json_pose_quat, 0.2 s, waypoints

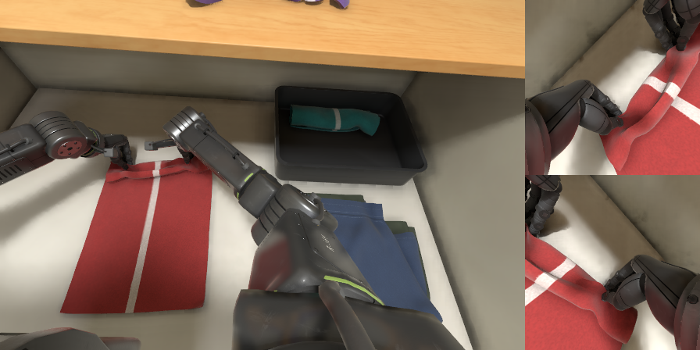R 530 -10 18, -17 5 -98, 96 24 -15, 0, tips 14 27 104, 18 41 105, 3 40 105, -11 38 102, -24 40 92. L 502 144 17, -16 -7 -98, -98 10 15, 1, tips 13 -27 104, 18 -41 105, 3 -40 105, -11 -38 102, -23 -40 92. Base. Camera 135 -183 590, 52 -5 -85, 1 -100 7
{"right": {"position": [0.530, -0.010, 0.018], "rotation": [0.082, -0.616, -0.783, 0.031], "gripper": 0.000, "thumb": [0.014, 0.027, 0.104], "index": [0.018, 0.041, 0.105], "middle": [0.003, 0.040, 0.105], "ring": [-0.011, 0.038, 0.102], "little": [-0.024, 0.040, 0.092]}, "left": {"position": [0.502, 0.144, 0.017], "rotation": [0.083, 0.672, -0.736, -0.028], "gripper": 0.001, "thumb": [0.013, -0.027, 0.104], "index": [0.018, -0.041, 0.105], "middle": [0.003, -0.040, 0.105], "ring": [-0.011, -0.038, 0.102], "little": [-0.023, -0.040, 0.092]}, "base": [0.000, 0.000, 0.000]}

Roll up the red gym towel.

{"right": {"position": [0.530, -0.010, 0.022], "rotation": [0.055, -0.618, -0.785, -0.004], "thumb": [0.019, 0.068, 0.079], "index": [0.014, 0.016, 0.090], "middle": [0.005, 0.028, 0.098], "ring": [-0.011, 0.039, 0.102], "little": [-0.023, 0.041, 0.092]}, "left": {"position": [0.502, 0.144, 0.022], "rotation": [0.054, 0.675, -0.736, 0.007], "gripper": 0.000, "thumb": [0.019, -0.068, 0.079], "index": [0.014, -0.016, 0.090], "middle": [0.005, -0.028, 0.098], "ring": [-0.011, -0.039, 0.102]}}
